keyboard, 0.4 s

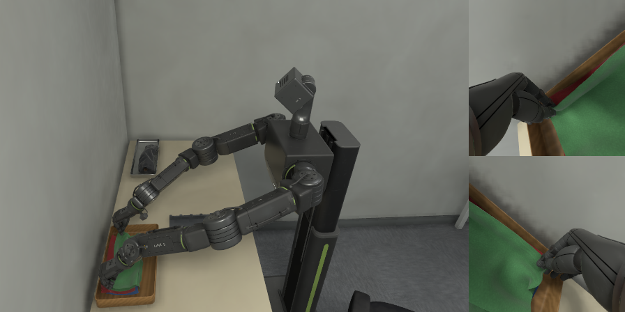R -364 1006 1020, -3 100 -2, -99 -4 -14, 0, tips 12 43 103, 19 41 105, 2 38 106, -11 38 102, -23 39 92. L -338 1009 795, -1 100 5, 99 0 14, 0, tips 13 -36 105, 18 -42 105, 3 -36 104, -11 -38 102, -23 -40 92. Base. Camera 1069, 4 52 85, 100 -7 0

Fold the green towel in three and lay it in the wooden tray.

R> a3 f3 j1 L> a2 f2 j1
